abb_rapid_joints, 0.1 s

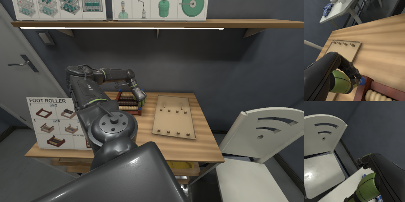R joints 107 50 -72 114 -100 98 -118, 453 -188 382, 0 0 -100, 100 0 0, 96, tips 15 -12 123, 21 106 124, 4 106 125, -13 107 122, -28 104 102. L joints 78 106 -102 80 135 -79 -113, 221 569 90, 1 0 -100, -27 96 0, 0, tips 15 -42 124, 23 -51 125, 6 -48 125, -10 -41 62, -21 -40 56. Torso joints 366. Base. Head 62 42. Camera 59 74 601, 35 66 -67, 88 -47 0
T_ROB_R: MoveAbsJ [107.3,49.9,-71.8,114.3,-100.2,97.8,-118.3], vmax, fine, tool0;
T_ROB_R: g_MoveTo 96.0;
T_ROB_R: Set_thumb [14.9,-12.0,123.1];
T_ROB_R: Set_index [21.1,105.6,124.2];
T_ROB_R: Set_middle [3.9,106.3,125.3];
T_ROB_R: Set_ring [-12.6,106.7,121.6];
T_ROB_R: Set_little [-28.2,104.4,102.2];
T_ROB_L: MoveAbsJ [78.0,105.6,-101.9,79.7,134.9,-78.9,-113.0], vmax, fine, tool0;
T_ROB_L: g_MoveTo 0.0;
T_ROB_L: Set_thumb [15.2,-41.9,123.9];
T_ROB_L: Set_index [23.4,-50.5,124.8];
T_ROB_L: Set_middle [5.8,-48.4,124.7];
T_ROB_L: Set_ring [-9.6,-40.9,61.9];
T_ROB_L: Set_little [-21.4,-39.9,55.7];
Set_torso [365.9];
Set_base [0.0,0.0,0.0];
Set_head [62.0,42.1];

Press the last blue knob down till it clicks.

T_ROB_R: MoveAbsJ [107.3,49.9,-71.8,114.3,-100.2,97.8,-118.2], vmax, fine, tool0;
T_ROB_L: MoveAbsJ [78.0,105.6,-102.0,79.7,134.8,-78.8,-113.1], vmax, fine, tool0;
T_ROB_L: Set_thumb [15.2,-46.4,122.9];
T_ROB_L: Set_index [23.0,-48.5,124.4];
T_ROB_L: Set_middle [5.7,-45.9,124.1];
T_ROB_L: Set_ring [-9.7,-40.9,61.5];
T_ROB_L: Set_little [-21.2,-39.8,55.8];
